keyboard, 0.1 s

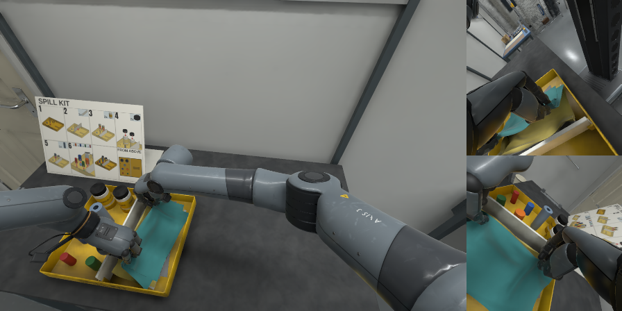R -259 623 394, -1 100 0, -99 -1 14, 0, tips 18 40 121, 24 55 123, 6 43 122, -13 48 121. L -288 625 222, 0 100 0, -99 0 14, 0, tips 16 -38 123, 24 -51 125, 6 -52 124, -13 -48 121. Base. Head -5 46. Camera 702, 0 72 70, 100 0 0

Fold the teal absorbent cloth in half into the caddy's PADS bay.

R> a4 f2 w1 L> a3 f3
